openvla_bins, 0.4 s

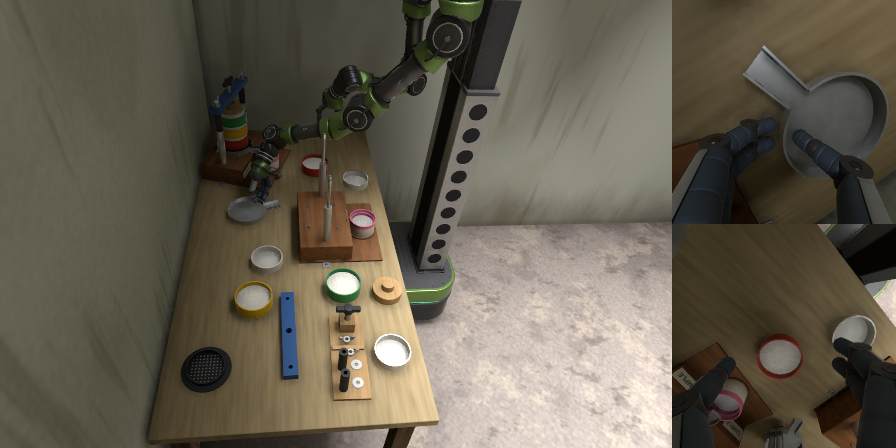R -20 -395 1829, -6 73 68, 81 43 -40, 106, tips 0 -62 145, 12 61 147, -12 60 147. L -294 -102 1719, -17 84 51, -48 39 -79, 18, tips 0 18 145, 12 -17 146, -12 -17 146. Base. Camera 1135, 6 -73 -68

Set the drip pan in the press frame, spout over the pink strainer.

128 128 128 128 128 128 214 128 128 128 128 128 128 128 128 128 128 129 129 128 128 128 36 128 128 128 128 128 128 128 128 128 128 128 128
